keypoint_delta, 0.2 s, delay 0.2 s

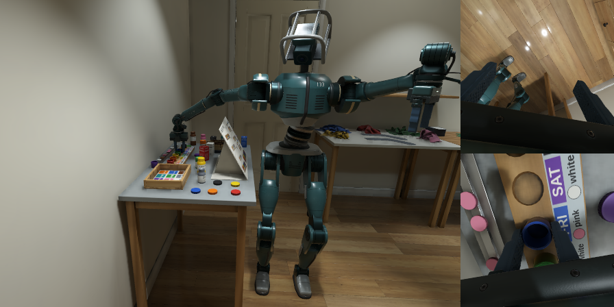R -324 478 1617, 0 99 17, 100 1 -5, 39. L 590 139 780, 1 100 0, -76 0 -65, 110. Base. Camera 1299, 1 29 96, 100 -2 0

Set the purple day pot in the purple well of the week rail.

R499494497489500501510501500 L500500500 B500500500
